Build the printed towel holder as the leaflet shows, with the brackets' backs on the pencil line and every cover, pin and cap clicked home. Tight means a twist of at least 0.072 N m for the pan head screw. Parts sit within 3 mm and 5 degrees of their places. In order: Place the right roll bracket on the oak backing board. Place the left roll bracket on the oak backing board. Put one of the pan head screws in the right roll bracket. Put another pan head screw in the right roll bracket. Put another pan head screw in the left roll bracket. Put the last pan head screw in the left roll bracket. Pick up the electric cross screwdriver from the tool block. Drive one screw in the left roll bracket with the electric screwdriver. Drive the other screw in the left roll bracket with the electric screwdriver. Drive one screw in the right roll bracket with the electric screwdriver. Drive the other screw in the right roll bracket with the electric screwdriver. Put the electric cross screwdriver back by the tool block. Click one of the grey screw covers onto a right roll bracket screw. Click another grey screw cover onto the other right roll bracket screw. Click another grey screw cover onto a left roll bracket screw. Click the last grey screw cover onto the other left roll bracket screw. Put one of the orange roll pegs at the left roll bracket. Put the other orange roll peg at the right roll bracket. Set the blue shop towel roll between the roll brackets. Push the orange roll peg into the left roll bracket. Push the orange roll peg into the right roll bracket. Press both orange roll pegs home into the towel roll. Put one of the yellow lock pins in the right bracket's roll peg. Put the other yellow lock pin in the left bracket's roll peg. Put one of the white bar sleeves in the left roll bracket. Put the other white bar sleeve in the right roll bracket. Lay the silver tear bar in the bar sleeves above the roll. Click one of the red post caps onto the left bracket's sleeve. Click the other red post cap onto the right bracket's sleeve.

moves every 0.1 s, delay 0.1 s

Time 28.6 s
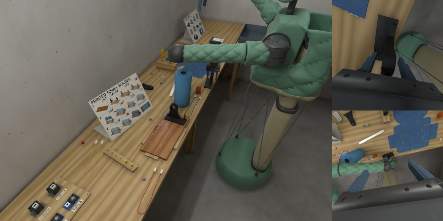C542 R568619666500600500544500590110e662585748 L599756639500600500595500470060e522652553

L501506499
hold
hold
hold
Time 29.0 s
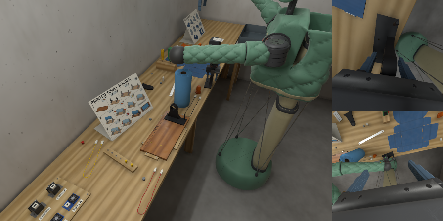C542 R568619667500600500544500590110e662585748 L599758639500600500595500470060e523653553

L500498498500500500460
L500499499500500500460
L501499499500500500460
L501499499500500500466
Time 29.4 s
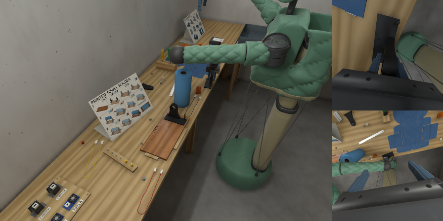C542 R568619666500600500544500590110e662585748 L599758639500600500595500470024e522653553

hold
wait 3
L500486498500499500500e499491499
L498474498500497500500e497481496
L492466497501492501500e495480487
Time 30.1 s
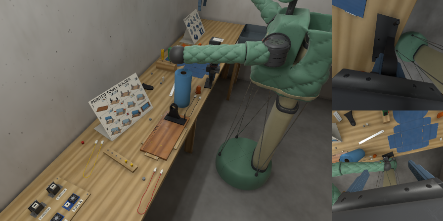C542 R568619667500600500544500590110e662585748 L599754639500600500596500471024e522649552

L486463495500487500500e494482479
L481462493500483500500e494481475
L478461492500481500500e495480474
L478461491500480500500e495479472
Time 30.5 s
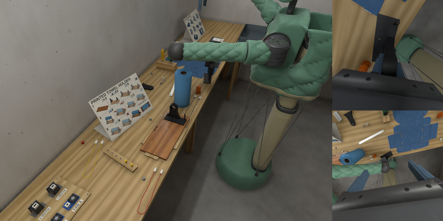C542 R568619667500600500544500590110e662585748 L592740637500600500600500490024e519640543

L478462491500480500500
L478462490500480501500
L477463488500480501500
L477462487500480500500
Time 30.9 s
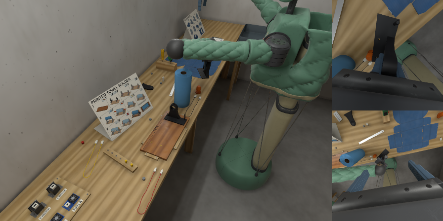C542 R568619667500600500544500590110e662585748 L583724633500600500598500520024e518632531

L477463486500481500500
L477465485500481500500
L476465484500481500500e502483469
L476466482500480500500e503482467
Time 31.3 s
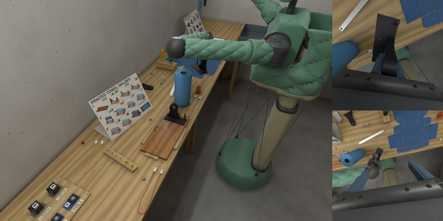C542 R568619666500600500544500590110e662585748 L573710628500600500589500546024e518624517

L477467482500480500500e504484468
L476467480500480500500e505486467
L476469478500481501500e506488468
L475469476500480501500e507489465
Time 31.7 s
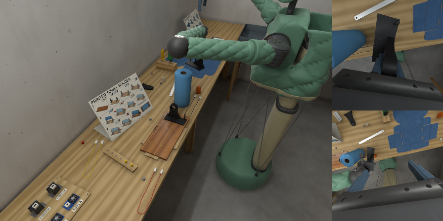C542 R568619667500600500544500590110e662585748 L562696620500600500571500570024e521616502

L477472476500481500500e508491468
L475471474500480500500e509491465
L475473472500480500500e510493465
L476475471500480500500e511494466
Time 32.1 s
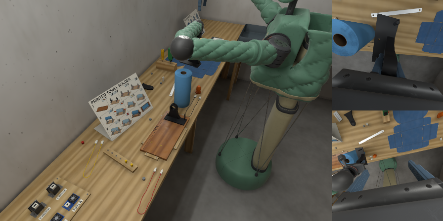C542 R568619666500600500544500590110e662585748 L551685610500600500549500587024e525611486

L477478471500481500500
L477479469500481501500
L477481468500481501500
L478482467500481500500e513501470
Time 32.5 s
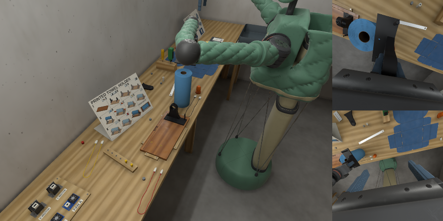C542 R568619666500600500544500590110e662585748 L541676597500600500522500598024e531610470

L478484466500480500500e514500470
L478487464499480500500e515501469
L479489464499481500500
L479491464500481500500
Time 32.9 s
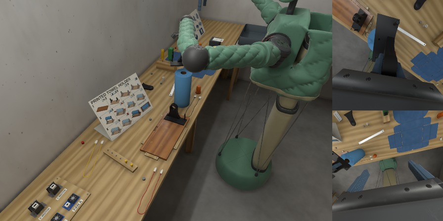C542 R568619666500600500544500590110e662585748 L531671583500600500494500600024e538611455

L479492463500480501500
L480495462500480501500e517507472
L482497462499481500500e516505476
L482499462499481500500
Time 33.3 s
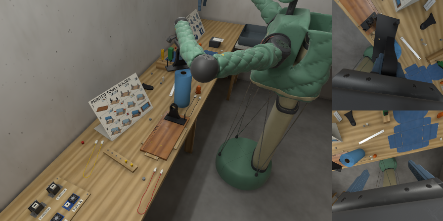C542 R568619666500600500544500590110e662585748 L522669567500600501465499594024e547614441

L482501462500480500500
L483502462500480500500
L483504461500480500500
L484506462499481500500
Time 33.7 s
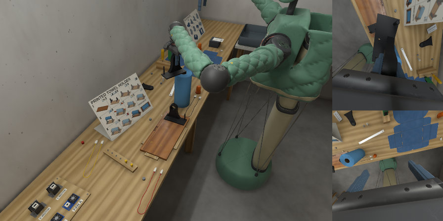C542 R568619666500600500544500590110e662585748 L514670550500600501440500580024e556620429

L485508462499481500500e516509482
L485509462500480501500e517507483
L486510462500480501500
L487512463499481500500
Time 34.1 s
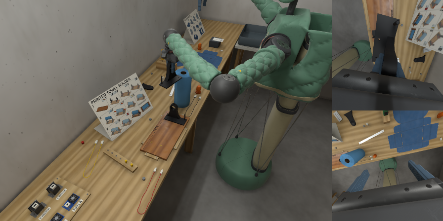C542 R568619666500600500544500590110e662586748 L506675534500600501420500560024e565625420

L486514462499480500500
L486516462500480500500
L487516464500481500500
L488517464500480500500
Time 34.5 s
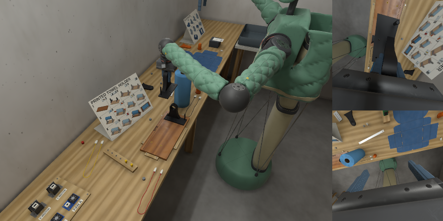C542 R568619666500600500544500590110e662586748 L500682518500600500406500535024e573630413

L490517467499481501500
L495511479499488501500
L499502494
L501497501500500500500
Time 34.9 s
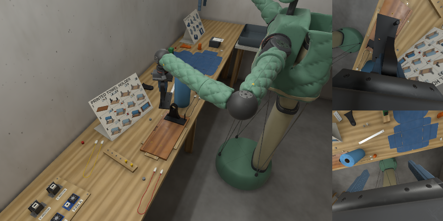C542 R568619666500600500544500590110e662586748 L496689507500600500401500514024e577633409

hold
L501499499500499500500
L497508486500492500500
L492517473500485500500
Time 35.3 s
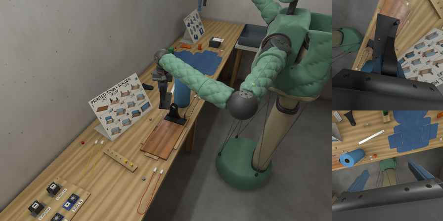C542 R568619666500600500544500590110e662586748 L496689506500600500401500512024e578634409

L490522465500481500500
L490523466500480500500
L491525468500480500500
L491526470499480501500
